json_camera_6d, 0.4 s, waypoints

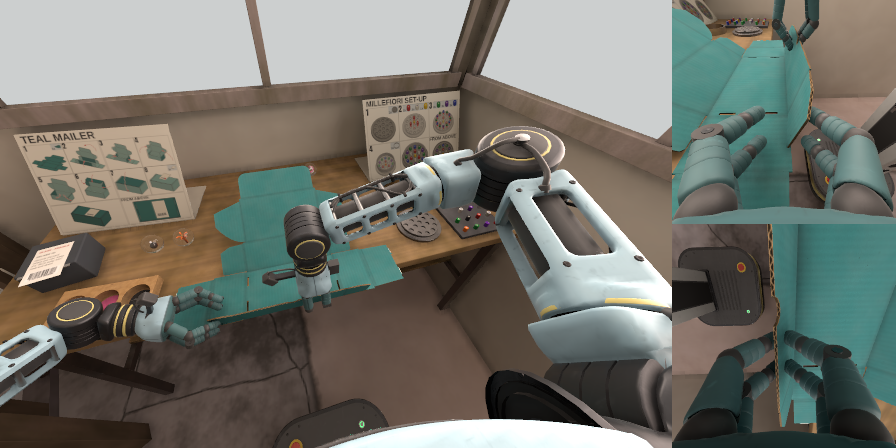R -46 165 510, 0 69 73, -24 -71 66, 0, tips 19 -7 130, 19 6 130, -19 6 130, -19 -7 131. L -273 205 504, 90 11 42, 23 71 -67, 40, tips 18 28 131, 19 -28 131, -19 -28 131, -19 28 131. Base. Camera 1350, 0 -69 -72
{"right": {"position": [-0.046, 0.165, 0.510], "rotation": [-0.970, 0.178, -0.168, -0.245, -0.706, 0.665], "gripper": 0.000, "thumb": [0.019, -0.007, 0.130], "index": [0.019, 0.006, 0.130], "middle": [-0.019, 0.006, 0.130], "ring": [-0.019, -0.007, 0.131]}, "left": {"position": [-0.273, 0.205, 0.504], "rotation": [0.372, -0.700, -0.610, 0.229, 0.706, -0.670], "gripper": 0.040, "thumb": [0.018, 0.028, 0.131], "index": [0.019, -0.028, 0.131], "middle": [-0.019, -0.028, 0.131], "ring": [-0.019, 0.028, 0.131]}, "base": [0.000, 0.000, 0.000]}

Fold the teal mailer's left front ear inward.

{"right": {"position": [-0.046, 0.166, 0.511], "rotation": [-0.970, 0.177, -0.169, -0.245, -0.703, 0.668], "gripper": 0.000, "thumb": [0.019, 0.011, 0.120], "index": [0.019, -0.020, 0.113], "middle": [-0.019, -0.021, 0.112], "ring": [-0.019, 0.022, 0.112]}, "left": {"position": [-0.255, 0.159, 0.532], "rotation": [0.477, -0.644, -0.599, 0.108, 0.719, -0.687], "gripper": 0.040, "thumb": [0.018, 0.028, 0.131], "index": [0.019, -0.028, 0.131], "middle": [-0.019, -0.029, 0.131], "ring": [-0.019, 0.028, 0.131]}, "base": [0.000, 0.000, 0.000]}
